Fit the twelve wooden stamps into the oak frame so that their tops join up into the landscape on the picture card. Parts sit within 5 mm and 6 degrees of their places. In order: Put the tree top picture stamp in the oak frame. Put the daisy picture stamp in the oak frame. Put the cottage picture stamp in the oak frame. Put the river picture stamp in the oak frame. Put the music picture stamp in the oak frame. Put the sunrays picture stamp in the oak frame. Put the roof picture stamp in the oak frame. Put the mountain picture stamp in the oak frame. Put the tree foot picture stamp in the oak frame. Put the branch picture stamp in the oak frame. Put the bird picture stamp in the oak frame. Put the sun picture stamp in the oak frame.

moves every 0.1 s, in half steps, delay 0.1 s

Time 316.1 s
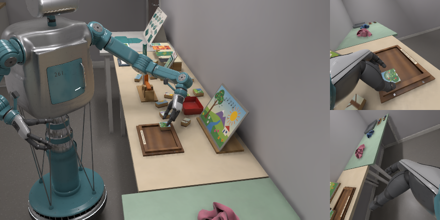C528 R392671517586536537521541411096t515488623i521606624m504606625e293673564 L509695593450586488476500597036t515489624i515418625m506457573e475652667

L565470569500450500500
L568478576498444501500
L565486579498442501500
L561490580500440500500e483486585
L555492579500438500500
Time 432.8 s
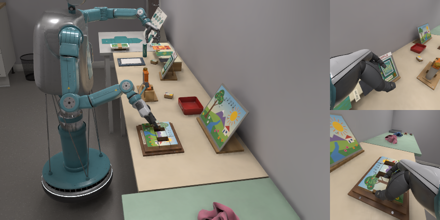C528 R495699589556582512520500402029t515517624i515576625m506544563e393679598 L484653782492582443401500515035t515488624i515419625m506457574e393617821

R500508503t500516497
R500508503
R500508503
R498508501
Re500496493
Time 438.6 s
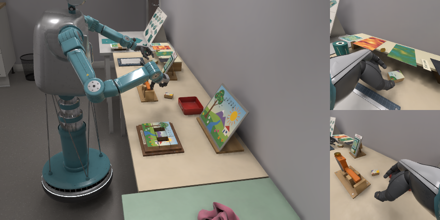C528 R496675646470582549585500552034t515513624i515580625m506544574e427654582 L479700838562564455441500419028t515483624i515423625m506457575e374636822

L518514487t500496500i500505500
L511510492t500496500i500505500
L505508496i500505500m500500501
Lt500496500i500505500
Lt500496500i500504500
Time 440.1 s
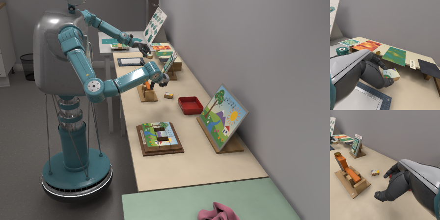C528 R496675646470582549585500552034t515513624i515580626m506544574e427654582 L474689831559564450435500424016t515475624i515433625m506457568e369627825

L508440437498556501500m500500497
L509442427500562500500
L510446416500564500500
L508450410500562500500m500499498
L509450404500558500500
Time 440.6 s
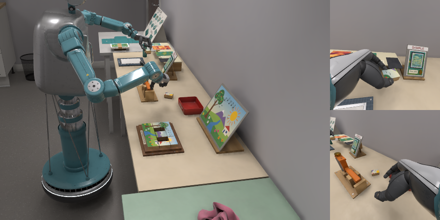C528 R496675646470582549585500552034t515513624i515580625m506544574e427654582 L474674811525565428405500468016t515475624i515433625m507457565e370626825

L508452400498554501500e551506492
L508456402498546501500e550504491
L506460414499534498500e537498493
L504470430499522498500e528500494
L503478446498514501500
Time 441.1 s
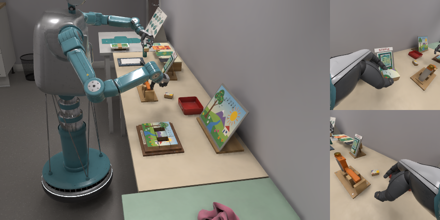C528 R496675646470582549585500552034t515513624i515580626m506544574e427654582 L475662786494564424400500508016t515475624i515433625m506456563e382627823

L502488469
L501494487500502500500
hold
hold
hold
B500497495
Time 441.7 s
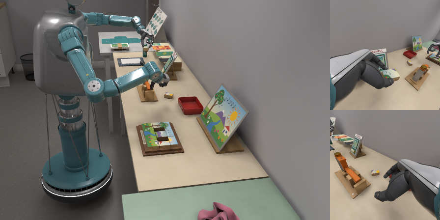C528 R496675646470582549585500552034t515513624i515580626m506544574e427654582 L475660780490564424401500513016t515475624i515433625m506456563e384627822

B500489482
B501480467
B501472453
B500466442
B500462435
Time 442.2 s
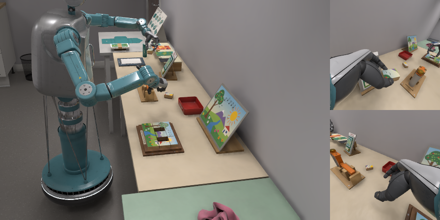C528 R493675626475582551590500544034t515513624i515580626m506544574e418654568 L485660761483564425402500522016t515475624i515433625m507456563e399627812

B500460432
B500460433
B500463438
B500469447
B500476458
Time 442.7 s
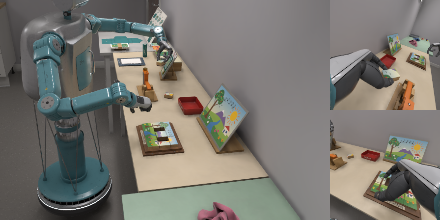C528 R476675572489582556598500519034t515513624i515580626m506544574e388654536 L502660705464564432411500546016t515475624i515433625m507456563e432627776

B500484472
B500493487
B502496492
B505491482
B509482466
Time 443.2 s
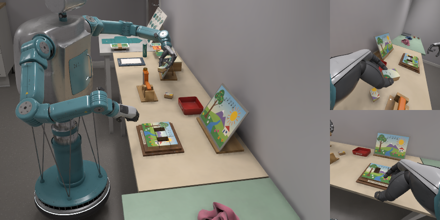C528 R465675554495582557600500510034t515513624i515580626m506544574e375654526 L505660684458564436416500555016t515475624i515433625m506456563e442627761

B513473451
B515467441
B516464435
B517463432
B517464433
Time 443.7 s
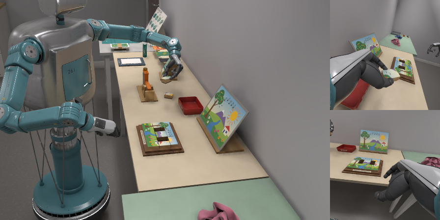C528 R447675519505582557600500490034t515513624i515580626m506544574e353654510 L511660639446564445428500570016t515475624i515433625m507456563e464627727

L500500500 B515468439
B512473449
B510479461
B507487475
B502495490
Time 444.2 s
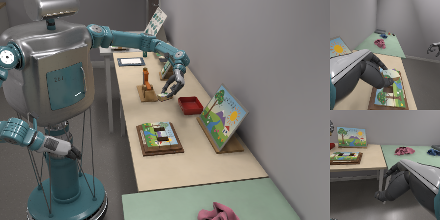C528 R419675485518582554595500469034t515513624i515580625m506544574e325654497 L507660588436564458445500584016t515475624i515433625m507456563e481627685

hold
hold
hold
hold
hold
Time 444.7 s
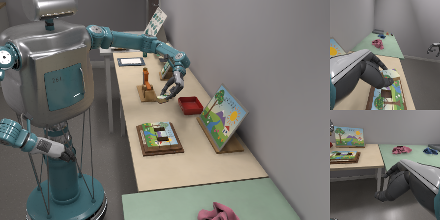C528 R417675483519582554595500467034t515513624i515580626m506544574e323654496 L506660585435564459447500585016t515475624i515433625m507456563e481627682

hold
hold
hold
L498526494500510500500
L496556491500520500500
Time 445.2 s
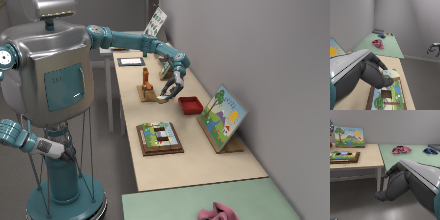C528 R417675483519582554595500467034t515513624i515580625m506544574e323654496 L506660585435564459447500585016t515475624i515433625m507456563e481627682

L495584484500530500500
L494600482500536500500
L491600481500534500500
L492590486502528499500
L496570491502518499500
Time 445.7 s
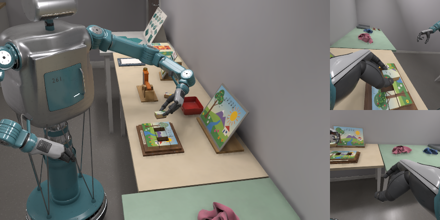C528 R417675483519582554594500467034t515513624i515580626m506544574e323654496 L504682582426564477471500596016t515475624i515433625m506456563e484639664

L498550494502510499500
L499528498
hold
L500500500500500500500
hold
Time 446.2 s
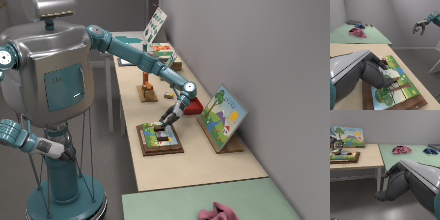C528 R417675483519582554595500467034t515513624i515580626m506544574e323654496 L504693581425564485480500598016t515475624i515433625m507456563e483644653

hold
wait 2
L501500502
L503500500
L503500500
hold
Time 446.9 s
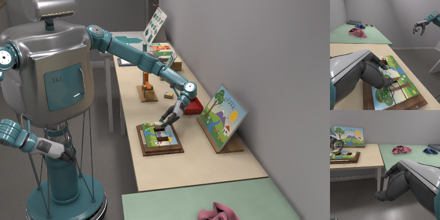C528 R417675483519582554594500467034t515513624i515580626m506544574e323654496 L504693581425564485480500598016t515475624i515433625m507456563e483644652

hold
hold
L500504500500500503500
L499510498
L500510497500500503500
L500510500
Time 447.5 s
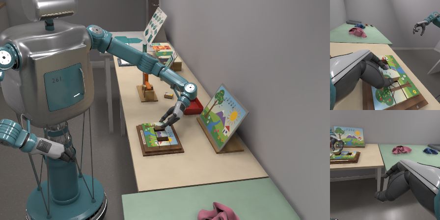C528 R417675483519582554594500467034t515513624i515580625m506544574e323654496 L504695581424563485480500598016t515475624i515433625m507456563e483645651

L500508500
L500510500
L500510500
L500508500
L500508500
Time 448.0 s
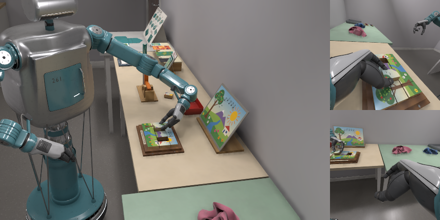C528 R417675483519582554594500467034t515513624i515580626m506544574e323654496 L504697580423563485480500598016t515475624i515433625m507456563e482646648

L500508500
L500506500
hold
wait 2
Lt501492499i501507499
Lt501500500i500501500
